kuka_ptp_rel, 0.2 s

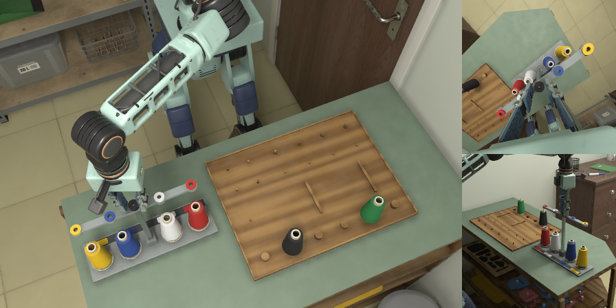R joints 4 58 -70 64 53 88 141, 531 -347 273, 1 0 -100, -38 -92 0, 31. Torso joints 407. Base. Camera 993 -283 1221, -45 17 -87, 38 93 -2

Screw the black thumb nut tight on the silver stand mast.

PTP_REL {A1 0.63, A2 -1.27, A3 2.58, A4 -0.20, A5 -2.32, A6 -0.91, A7 -22.20}
GRIP(30.5)
SET_torso({t1 -1.0})
